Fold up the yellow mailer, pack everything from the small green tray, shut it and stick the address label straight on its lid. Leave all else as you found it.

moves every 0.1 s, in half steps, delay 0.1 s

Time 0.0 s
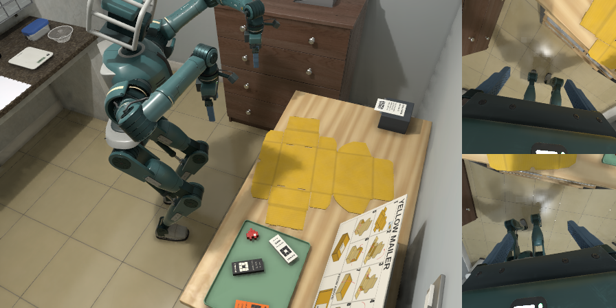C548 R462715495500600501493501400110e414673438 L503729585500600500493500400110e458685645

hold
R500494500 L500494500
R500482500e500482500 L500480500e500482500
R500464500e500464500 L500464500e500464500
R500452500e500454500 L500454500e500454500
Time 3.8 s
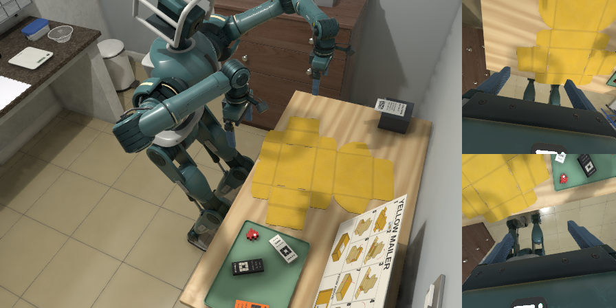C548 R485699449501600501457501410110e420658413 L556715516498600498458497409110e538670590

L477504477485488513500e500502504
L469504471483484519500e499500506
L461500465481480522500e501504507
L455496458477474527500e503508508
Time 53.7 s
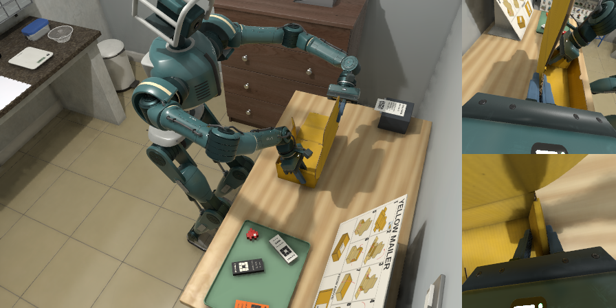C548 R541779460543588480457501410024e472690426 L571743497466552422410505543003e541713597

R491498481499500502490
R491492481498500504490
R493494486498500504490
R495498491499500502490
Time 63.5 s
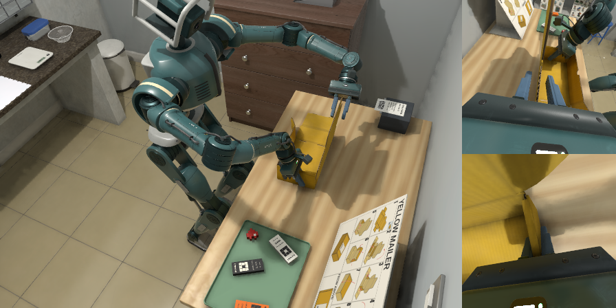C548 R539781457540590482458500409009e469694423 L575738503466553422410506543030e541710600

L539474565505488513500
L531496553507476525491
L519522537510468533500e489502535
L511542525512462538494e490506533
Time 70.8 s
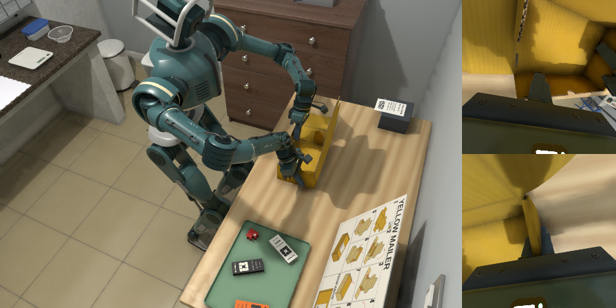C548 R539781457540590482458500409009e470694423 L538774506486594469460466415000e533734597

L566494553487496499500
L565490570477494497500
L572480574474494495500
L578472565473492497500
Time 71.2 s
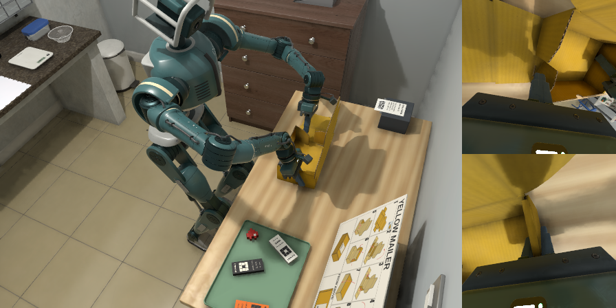C548 R539781457540590482458500409009e470694423 L552772519488590458462457418000e529731613

R502516496499502493500 L579472564475492498500
R502514496500502491500 L578478572477492498500
R502514496502502490500 L566490582479492497500e471478560
R502514496502502490500 L553506587481492498500e468480558
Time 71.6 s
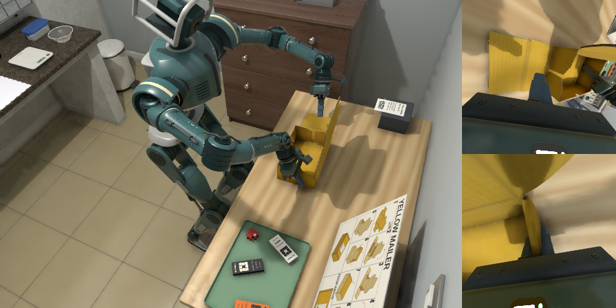C548 R539781457540590483458502409009e469694422 L568766534493581441466443425000e524727626

R502514496502502490500 L542526578486494498500
R502514496502500490500 L531544562488496497500
R501514498505500489500 L518556534494498499500
L506558511
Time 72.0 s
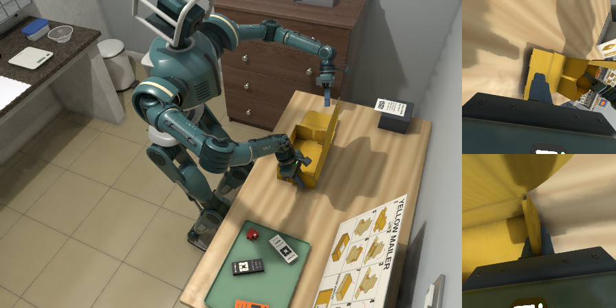C548 R539781457542590487458507410009e467695421 L576772550497574433467436431000e518727632

L500538500
R503514499499500493500 L500516500
hold
hold
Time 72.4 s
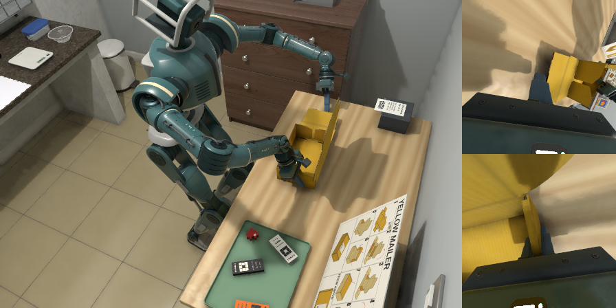C548 R539781457543590489458509410009e466695420 L577779550497574433468436431000e518729631

R501514498497502492500
hold
L494504493497498501500
L486510483495498502500
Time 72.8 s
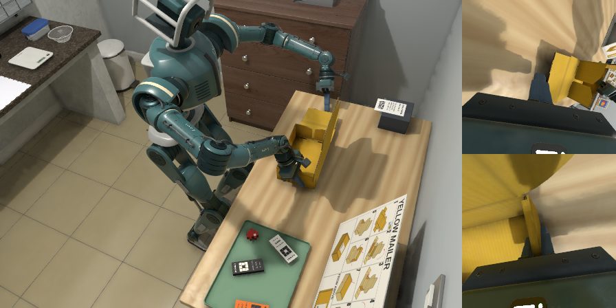C548 R539781457543590489458509410009e466695420 L576779550497574432468435431000e518729631

L479502469494498504500
L477484457492500503500
L477462453492500503510
R503514499 L479442454494500504500
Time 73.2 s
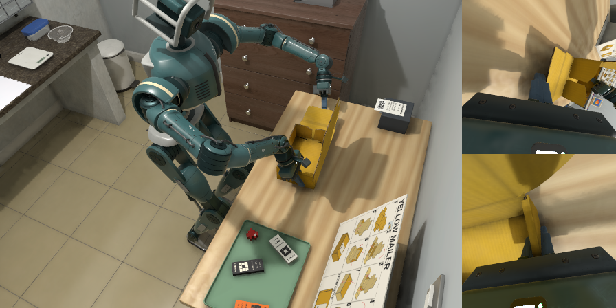C548 R539781457543590488457508410009e466695420 L572776543497570429470431434000e517730631

R504514500497500492500 L480436456496500505523
R504514500497500492500 L484448462497500501500
R504514500494500493500e505506504 L482460461497502501521
R504514500492500494500e509506509 L484470462
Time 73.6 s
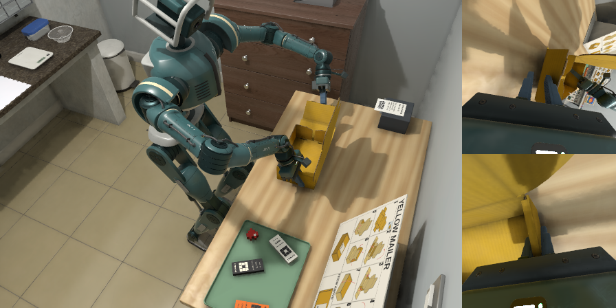C548 R539781457542590487457507410009e467694421 L568764535495568427471429436032e520728630

R504514500492500494500e508508508 L481476459500500500520e515496487
R503514499492500494500 L480480452
R503514499492500494500 L474484440503500499516
R503514499492500494500 L467492426503500499500
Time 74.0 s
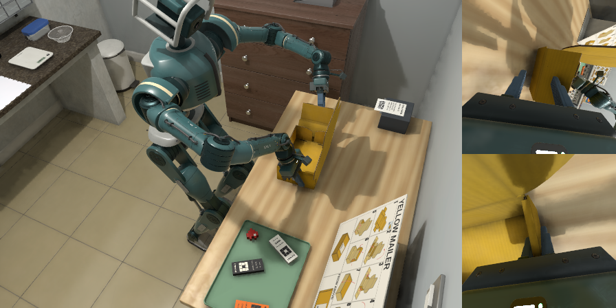C548 R539781457540590483457502410009e469694423 L563759524495569428471430435060e523729625

R503514499492500494500 L466498419506500496500
L468508424511500494500
L475518438519500491500
L485524456527500488500
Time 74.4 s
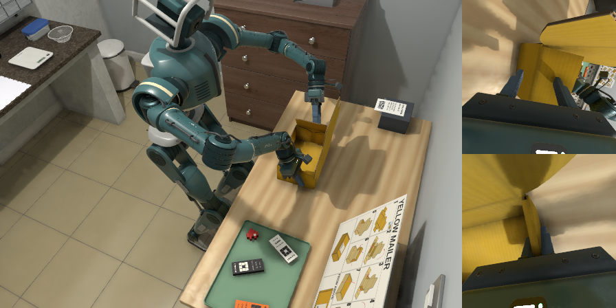C548 R539781457540590482457501410009e470694423 L557760509499575434468437429062e529732613

L492524468531500483500
L498524479534498482500
L501522487532498482497
L505522494530498481500
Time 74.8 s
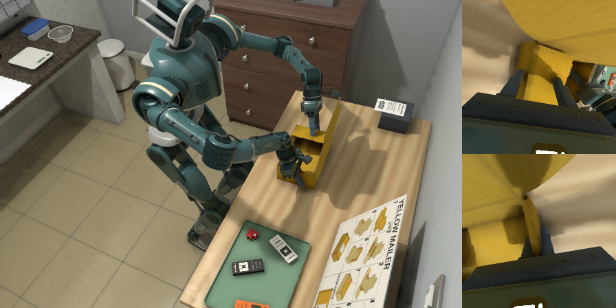C548 R539781457539590481457500410009e470694424 L555765504509588453462460417060e534731601

L507524499531498479494
L511528500530498476500
L512536499527498475494
L513544499521496472500e502502470
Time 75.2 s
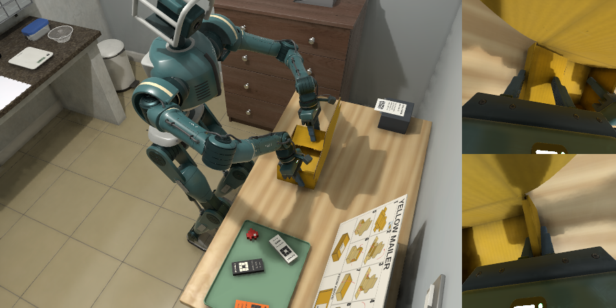C548 R539781457539590481457500410009e470694424 L557770504526593473459486410049e536730592

L511552500515498472494
L510554502509500475500
L508544506503500484485
L510520513
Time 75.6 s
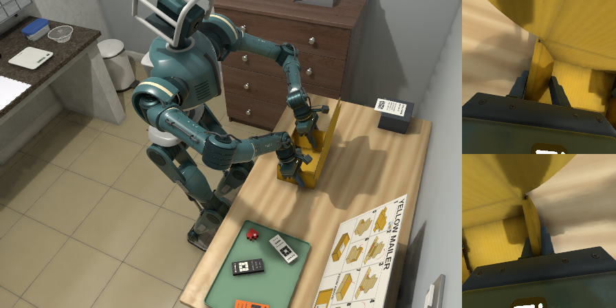C548 R539781457539590481457500410009e470693424 L559779504542589481459500409035e535732590

L507506514501500498480
L508500517
L510496517502500501490
L511492516504500500490
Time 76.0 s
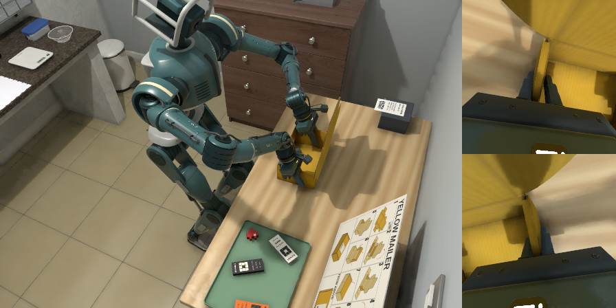C548 R539781457540590482458500409009e470693424 L560779507542588479458498409019e535732593

L510490513504498500491
L509494510503498499491
L505498504503498499494
L505498504503500499495
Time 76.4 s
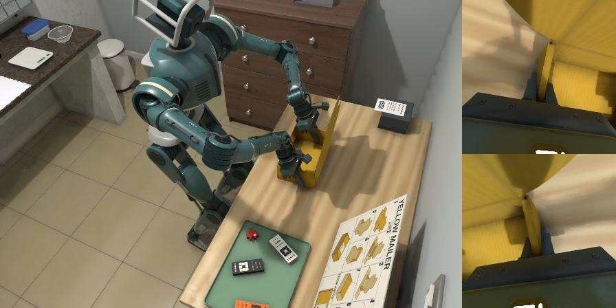C548 R539781458541590482458501409009e470694424 L561778508542588480459500409010e535731594

L504496502501500498495
L504496502500500500495
hold
hold
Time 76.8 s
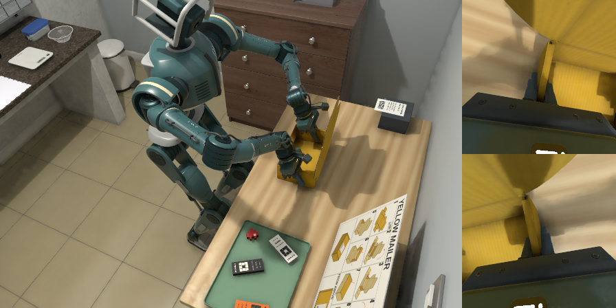C548 R539781458541590482458501409009e470694424 L561778508543588481458501409009e535731594

hold
R501522494 L504506502
R500526496 L502514501
L500518500
L500522500
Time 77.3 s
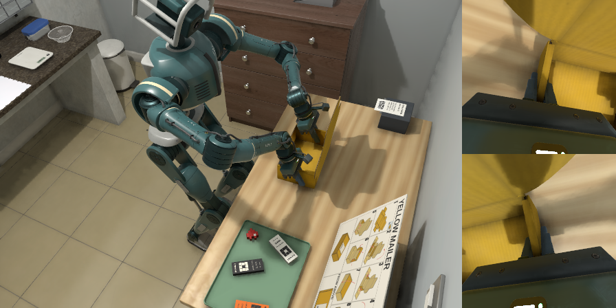C548 R539781458540590482458501409009e470694424 L561779508542589481459500409009e535732594

hold
hold
L500530500499500497509
L499536502
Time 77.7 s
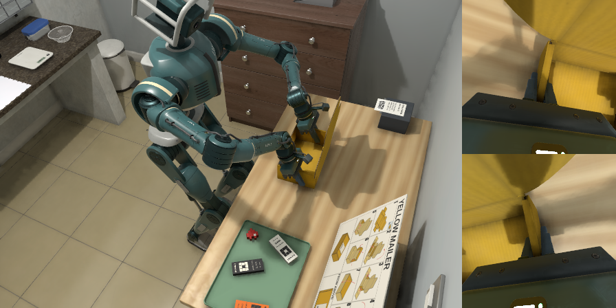C548 R539781458540590482458501409009e470694424 L561779508543588481459500409010e535732594

L501542503500500500500
L502536501500500500509
L504540502
L503544503
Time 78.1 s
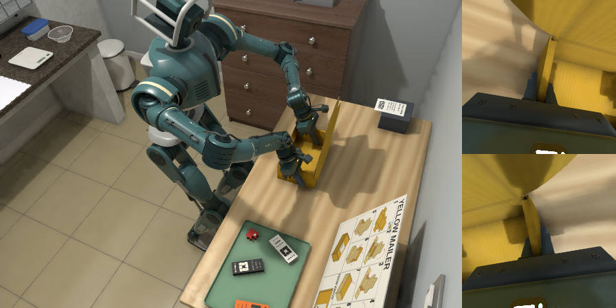C548 R539781458540590482458501409009e470694424 L560781508542589481459500409010e534733594

L505546504
hold
L505544502
hold
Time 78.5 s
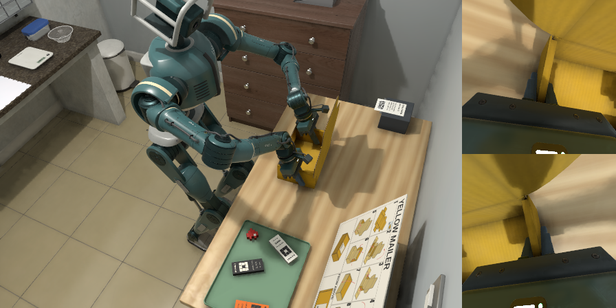C548 R539781458540590482458501409009e470694424 L560781508541589481459499409010e534733594

hold
R499512497 L504532502500500496490
R501500498494500493510 L504522502e500502504
R503498499494500493503 L502510501
R503498499496500494509 L501500498498498495510
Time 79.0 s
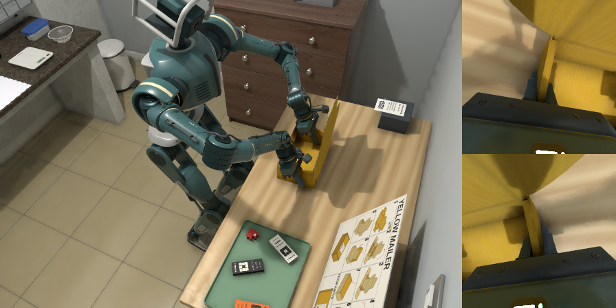C548 R539781457541589481457500410016e470694424 L560781508541589481458500409009e535732594

R500500500498500495500 L501498498498498495503
R497496501498500495513 L500496500498500495513
R486476507499500497500 L498500499
R475450511500500500504e486462492 L496496500499500497513
